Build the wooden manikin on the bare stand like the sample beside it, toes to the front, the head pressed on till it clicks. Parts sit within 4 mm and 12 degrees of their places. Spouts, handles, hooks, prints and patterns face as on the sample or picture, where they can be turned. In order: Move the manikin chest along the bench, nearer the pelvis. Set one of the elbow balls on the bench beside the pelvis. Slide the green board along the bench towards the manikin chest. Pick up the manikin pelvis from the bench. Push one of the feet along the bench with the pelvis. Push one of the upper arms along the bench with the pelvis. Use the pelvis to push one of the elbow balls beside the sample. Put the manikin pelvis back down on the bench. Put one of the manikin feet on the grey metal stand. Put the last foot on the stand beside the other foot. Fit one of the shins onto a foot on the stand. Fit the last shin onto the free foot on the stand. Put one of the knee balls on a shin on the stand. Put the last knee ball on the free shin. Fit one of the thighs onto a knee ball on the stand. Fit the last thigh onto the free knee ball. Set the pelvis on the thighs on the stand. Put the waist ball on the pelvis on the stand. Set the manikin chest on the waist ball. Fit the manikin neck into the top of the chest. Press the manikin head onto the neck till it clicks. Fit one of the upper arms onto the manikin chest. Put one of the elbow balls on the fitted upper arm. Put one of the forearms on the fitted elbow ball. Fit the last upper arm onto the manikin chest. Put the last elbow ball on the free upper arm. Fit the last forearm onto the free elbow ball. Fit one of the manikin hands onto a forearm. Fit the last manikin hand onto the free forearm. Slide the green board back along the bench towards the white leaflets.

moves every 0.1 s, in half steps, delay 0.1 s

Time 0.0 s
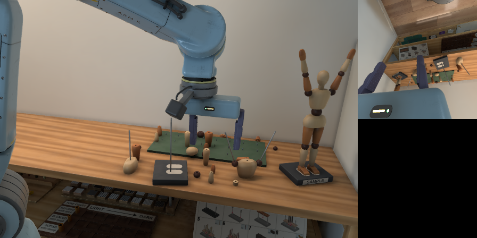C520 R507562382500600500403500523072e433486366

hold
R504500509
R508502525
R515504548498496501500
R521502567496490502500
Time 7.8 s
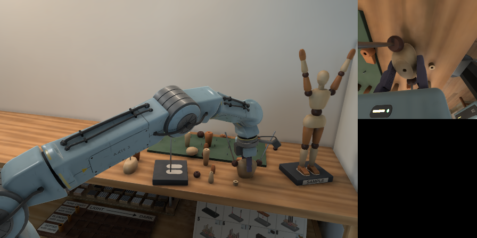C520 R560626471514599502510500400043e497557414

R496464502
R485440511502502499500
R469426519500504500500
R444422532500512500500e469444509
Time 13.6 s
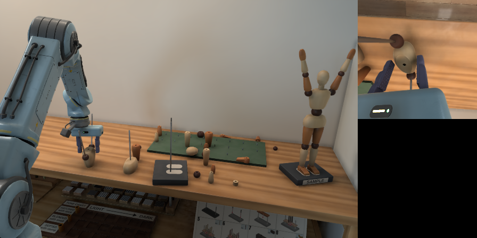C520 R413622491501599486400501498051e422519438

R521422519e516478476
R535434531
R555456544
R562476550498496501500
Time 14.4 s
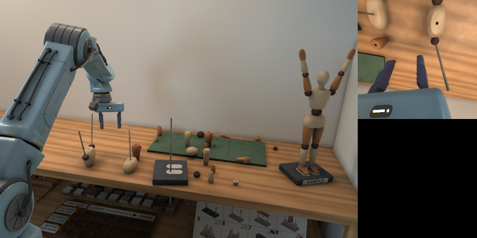C520 R432605506504598482402500481051e430523440

R549520536484446493500
R549522536486446493500
R552524537485444491500
R553530539485440489500
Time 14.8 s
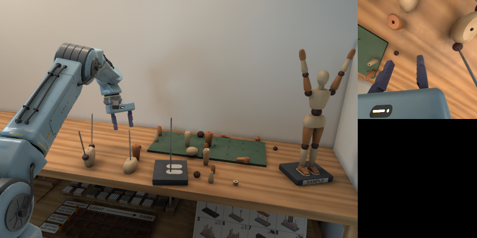C520 R443609514517595475417500444051e431536448

R553536539487442488500
R548540537491446489500
R535544527494462490500
R523544519497478493500
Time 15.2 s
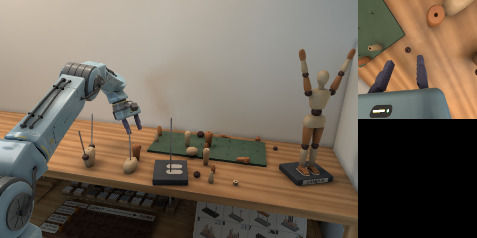C520 R454617522535591477446500416052e430550455

R513536510499490498500
R505526502
R500516500
R498510501
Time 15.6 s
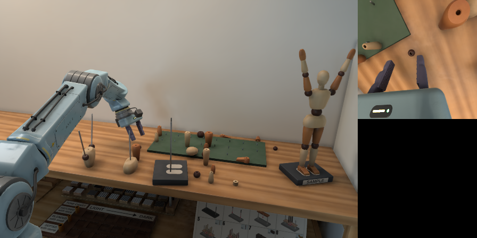C520 R456624524538590479452500412051e431556457

R500504500
hold
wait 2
R504510500500500500478
R511520500
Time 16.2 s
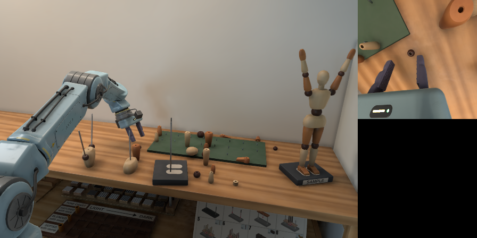C520 R456625524538590479452500412051e431556457

R515530500
R513532501
R510528502
R506520504
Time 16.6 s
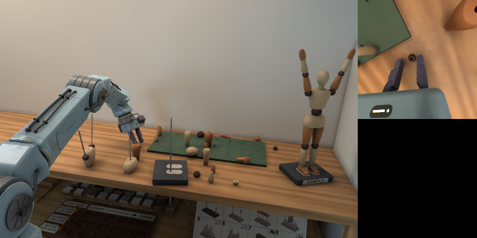C520 R459631524538590479452500412029e432560458

R503510503
R502506504
hold
hold
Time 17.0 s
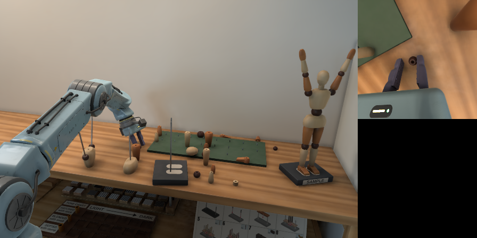C520 R460634525538590479452500413029e433563459

R500500500
hold
R500500500500498500483
hold
hold
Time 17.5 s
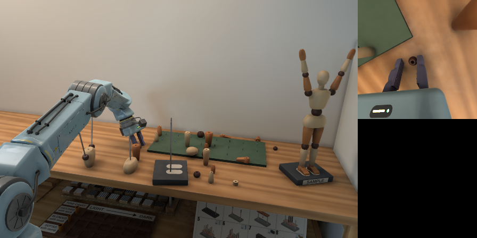C520 R460634525538590479452500412028e433563459

hold
hold
R500500500500500500493
R500498500500500500504
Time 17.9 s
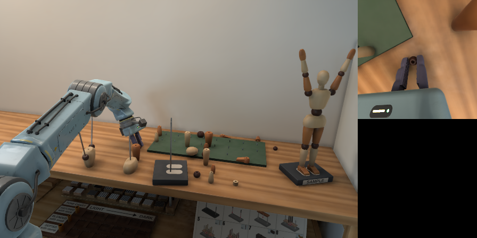C520 R460634525538590479452500412017e433563459

R500488500
R499476498500502500500
R492468492500510500500
R484468483500520500500
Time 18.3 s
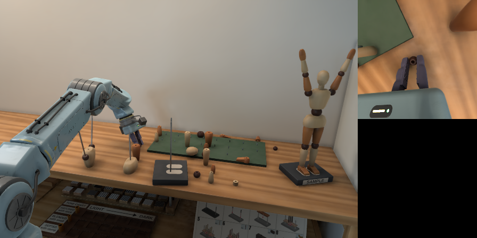C520 R460631525538590479452500412017e432561458

R474472474500536500500
R468478465500550500500
R464480461500562500500
R461482458500568500500
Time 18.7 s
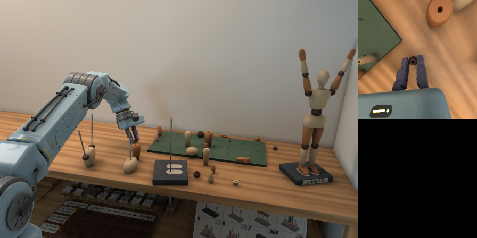C520 R454625519532590470431500427017e431556457

R456488457500570500500
R457492459500568500500e513472488
R462496460498562501500
R466500464498550501500
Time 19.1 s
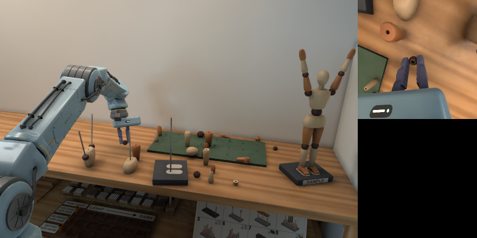C520 R445622510514590459405501470017e431550455

R471512473500534500500
R482520482501518502500
R492522490501508502500
R497518497
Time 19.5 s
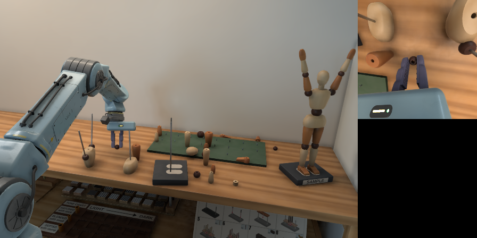C520 R439624504501590456400500496017e433546453

R498514501
R501510502
hold
hold
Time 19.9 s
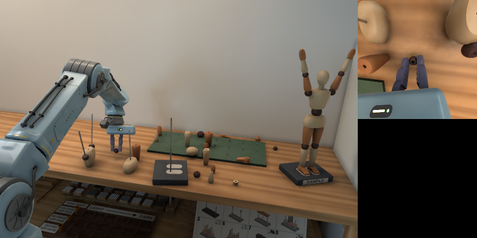C520 R439627504501590457400500498017e433547453

hold
R500506500497500503500
R500514500494500507500
R500522500492500508500
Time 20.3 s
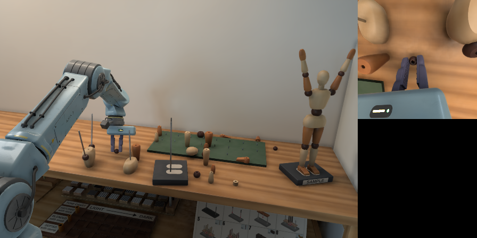C520 R439628504499589455400498498017e434548454

R499522498493500509500
R500518500493500509500
R500512500
R500508500497500503500
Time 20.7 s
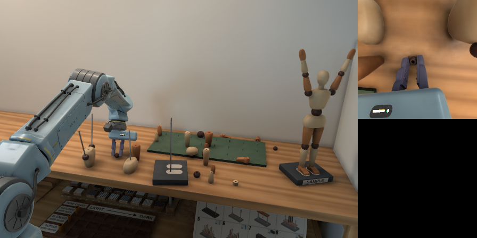C520 R439633504494587451400492498017e435554456

R500504500
R500504500498500501500
hold
hold
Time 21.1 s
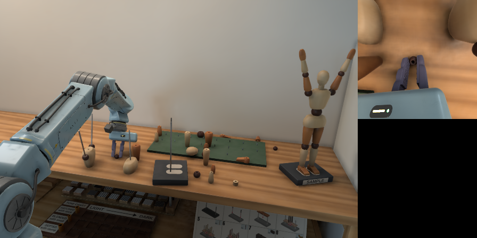C520 R439633504493586450400491498017e436556456

R500502500500500500510
R500502500500500500509
hold
hold
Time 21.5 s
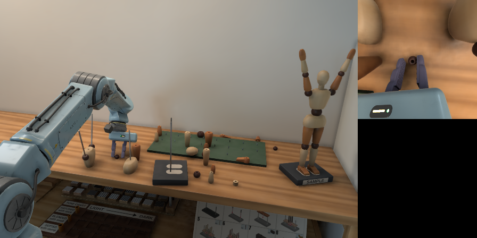C520 R439633504493586450400491498026e435557456

hold
R498498501
R496494502
R497486508
R501478513
R511462521503500501500
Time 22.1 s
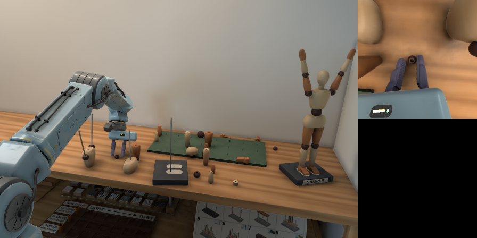C520 R439632505493586450400491498026e435556456

R524450531506502500500
R549448536516508498500
R572456537529514497500
R595460536538518493500
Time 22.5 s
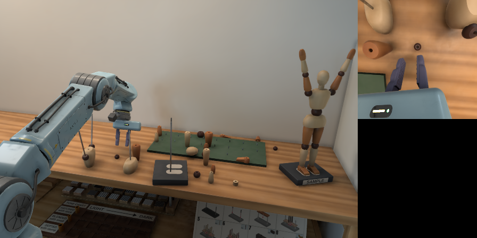C520 R444623511492589455400491500026e436557456

R603466535544520491500
R611474534547520489500
R613480531547520487500
R605492530540518488500
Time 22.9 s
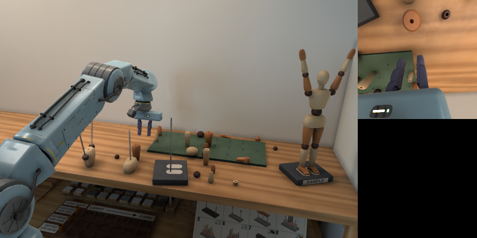C520 R466615518494599486401496512026e448548449

R594502524532516489500
R570520517520510492500
R543532510511504495500
R520534507506502498500
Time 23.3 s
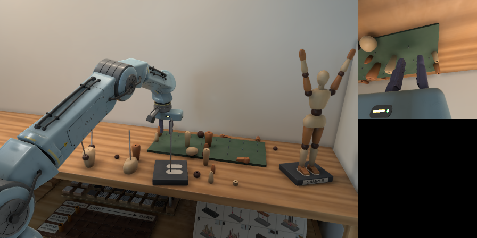C520 R486615523502600510403499523026e457546445

R507528501
R500518500
R500512500
hold
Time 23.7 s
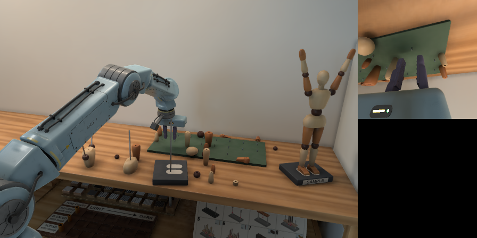C520 R489621524503599512403500524026e459550445

hold
hold
R500500500498492501500
R499502498496482500500
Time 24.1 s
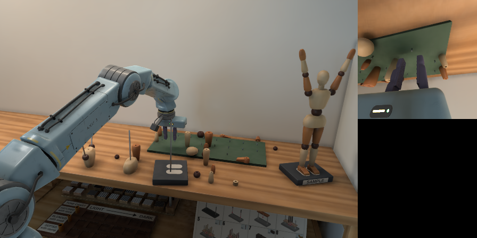C520 R489622524503599512403500524026e459550445

R501504497492468501500
R502504499489456500500
R502504499487452501500
R501504497487448499500
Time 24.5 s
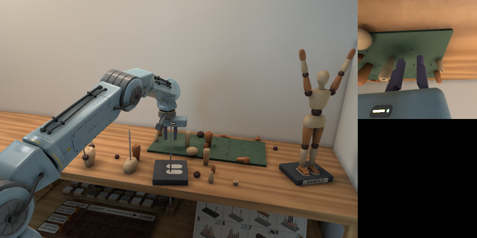C520 R489622524500600507400500501026e460554447

R504504498486446497500
R504504498488446496500
R504506498487446495500
R506504498488442492500
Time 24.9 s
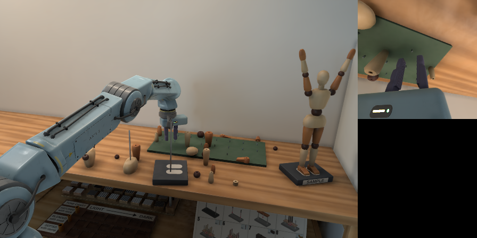C520 R490623524501600497407500463026e459563450

R504504500487436490500
R508504499487434490500
R509504501488434487500
R507504501490438487500
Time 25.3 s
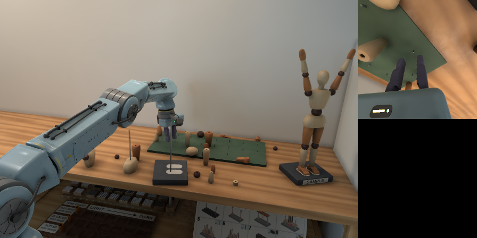C520 R491624523511599491434500425026e456568453

R505502502494450490500
R505502502497462493500
R503502501498476494500
R503500501498484496500
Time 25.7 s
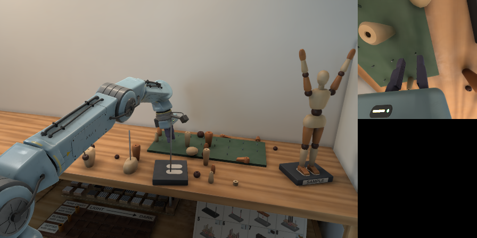C520 R492625524522597492468500405026e455563452

R501502502499490498500
R502500499
R502500499502498499500
hold
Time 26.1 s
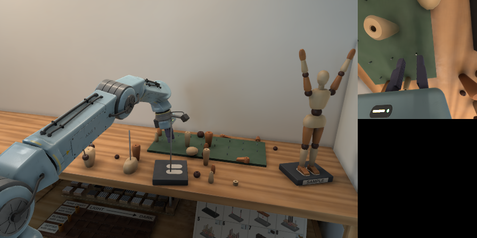C520 R493625524525597494476500403026e454561452

R500498500
hold
hold
hold
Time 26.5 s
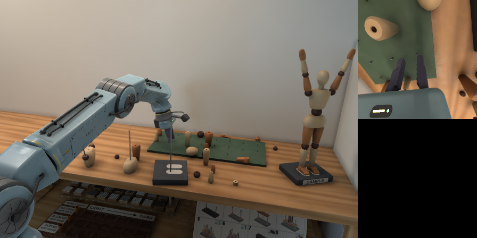C520 R493625524525597494476500403026e455560451

R500500500500500500540
R500500500500500500540
R500500500500500500540
R500500500500500500539
hold
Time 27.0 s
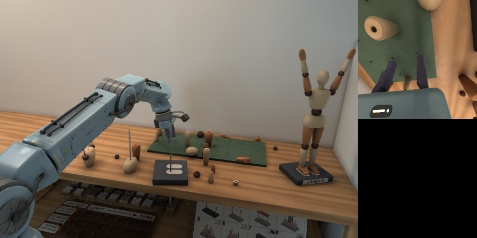C520 R493625524525597494476500403053e455560451

hold
hold
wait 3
R500504500
R498512501
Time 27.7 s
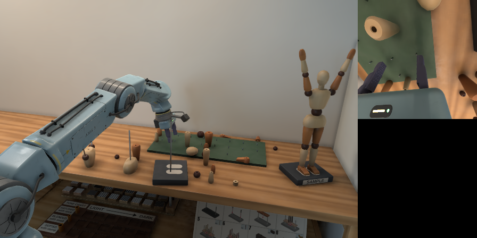C520 R493625524525597494476501403072e455560451

R498518501498500501500
R498520501
R500520500
R500518500
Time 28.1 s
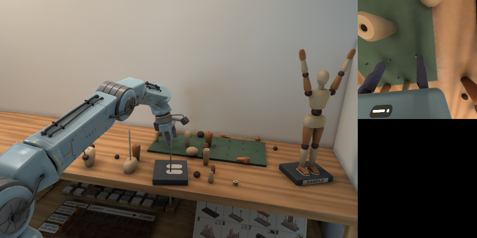C520 R492629524525597494476500403072e455563452

R501514502
R502508504
hold
hold
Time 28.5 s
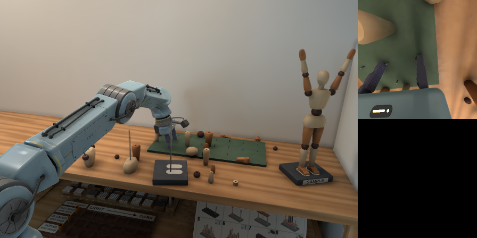C520 R493631525525597494476500403072e455565453

R500500500
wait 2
R500500500500498500486
hold
R500500500500500500500
hold
